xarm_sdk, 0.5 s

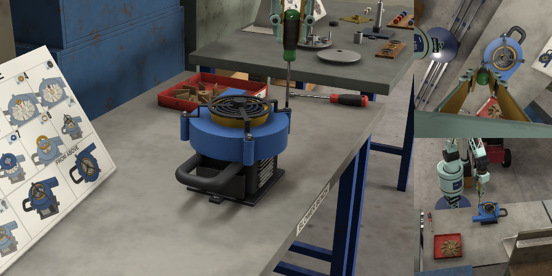R 620 -80 314, 0 0 -100, 100 -6 0, 30. Base. Camera 817 1106 603, -3 -92 -40, -100 3 0
arm.set_servo_cartesian([620.0, -80.2, 313.7, 179.9, -0.1, 86.7])
arm.set_gripper_position(146)
base.move(0.0, 0.0, 0.0)

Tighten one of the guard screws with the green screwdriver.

arm.set_servo_cartesian([619.5, -80.5, 309.6, 180.0, 0.1, 37.9])
arm.set_gripper_position(0)
base.move(0.0, 0.1, 0.0)
